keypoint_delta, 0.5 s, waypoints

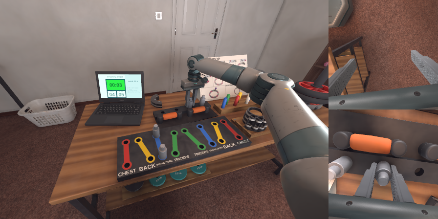R 163 448 666, 0 100 0, -95 0 -31, 31. L -641 273 95, 0 100 0, -96 0 -27, 128. Base. Head -15 36. Camera 497, 0 59 81, 100 0 0

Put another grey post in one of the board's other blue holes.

R500471500472500490530500509 L500500500500500500500500500 B500500500
